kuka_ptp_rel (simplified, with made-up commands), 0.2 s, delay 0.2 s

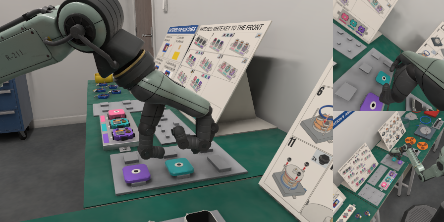R joints 11 17 89 20 -75 -32, 672 -29 838, -1 1 -100, 93 37 0, 29, tips 22 23 129, 22 89 131, 8 52 90, -13 49 80. Torso joints 672. Camera 709 -461 1050, -12 95 -28, 99 12 -3

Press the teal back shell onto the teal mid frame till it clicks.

PTP_REL {A1 -0.37, A2 -0.43, A3 -0.98, A4 -0.03, A5 1.79, A6 -0.26}
GRIP(28.8)
